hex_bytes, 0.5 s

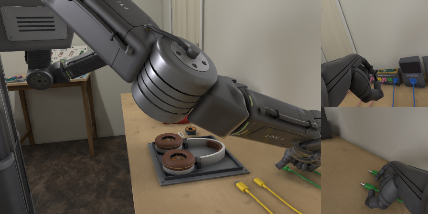R 308 329 543, -24 86 46, 89 1 45, 14, tips 14 21 90, 14 58 92, 5 37 62, -8 34 55, -18 33 50. L -21 137 1048, 67 74 4, -51 50 -70, 12, tips 14 -22 91, 14 -56 92, 6 -36 62, -8 -34 55, -18 -32 50. Base. Camera 343, -1 29 96, 100 4 0

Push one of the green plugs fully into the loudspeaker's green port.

7CC80188B800800800D43800800800800800800800800800800800800800800800800800800800800800DAC800800800800800800800800800800800800800800800800800800
